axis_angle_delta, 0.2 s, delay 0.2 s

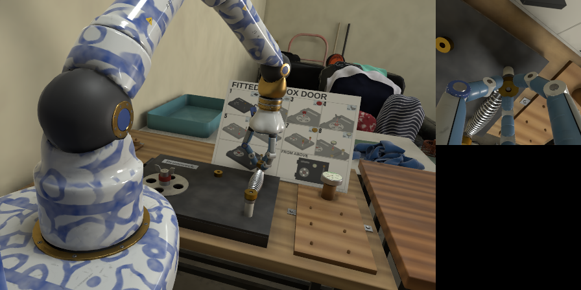R 514 -192 83, 0 0 -100, 5 -100 0, 20, tips 0 -17 145, 16 7 145, -18 9 147. Camera -272 -256 414, 91 22 -35, 27 -96 9

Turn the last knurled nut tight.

position: -0.2 -0.1 0.3; rotation: -0.01 0.00 1.00 11.8; gripper: 2.3; thumb: 0.0 -0.1 0.0; index: 0.1 0.0 0.0; middle: -0.1 0.2 0.0
